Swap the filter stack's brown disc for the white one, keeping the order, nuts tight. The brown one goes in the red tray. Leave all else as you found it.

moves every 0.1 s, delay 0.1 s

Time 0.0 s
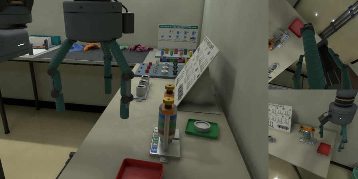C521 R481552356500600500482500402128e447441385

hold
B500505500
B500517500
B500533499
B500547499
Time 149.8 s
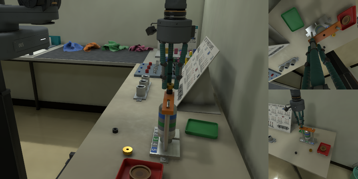C521 R529563424500600500488500401027e480460435

R500501500500557500500
R500501500500557500500
R500501500500557500500
R500501500500557500500e500507507
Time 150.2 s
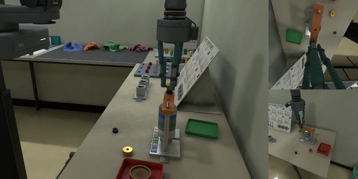C521 R529563424501600500418500443027e480460437

R500501500500557501500
R500501500500557500500
R500501500500557500500
R500501500500557500500
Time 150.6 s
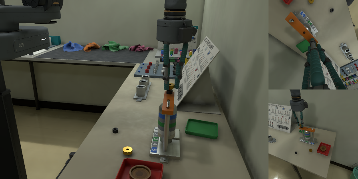C521 R529563424500600500403500524027e479463440

R500501500500557500500
R500501500500557501500
R500502500500556500500
R500502500500557500500
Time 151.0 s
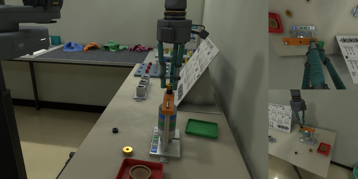C521 R529563424500600500453500588027e479465441

R500502500500553501510
R500502500500532501508
R501501500500507500500
R500499500500476499500
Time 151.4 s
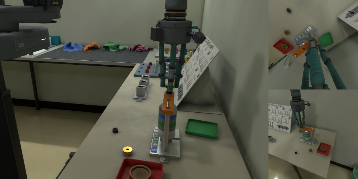C521 R529564424500600500511500599036e479467442

R500499500500452500500
R500500500500441500500
R501500499500439500500
R500500500501439500500
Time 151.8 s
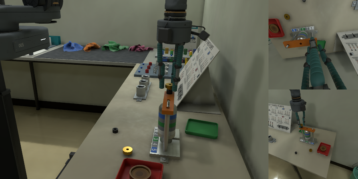C521 R529564424500600500445500584036e479465441

R500500500501440500500
R500500500500440500500
R500499500500440499500
R500500500501440500500
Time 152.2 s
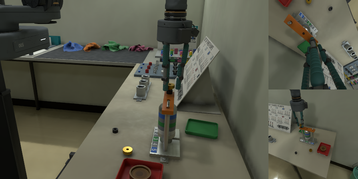C521 R529564424500600499400500510036e480463439

R500500500501440500500
R500500499501439500500
R500500500500439500500
R500500500500440500500
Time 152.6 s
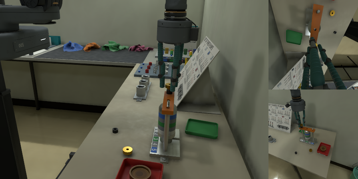C521 R529564424500600500423500437036e480461437

R500500501501440500500
R500500500501440500500
R500500499500440500500
R500500500500440500500
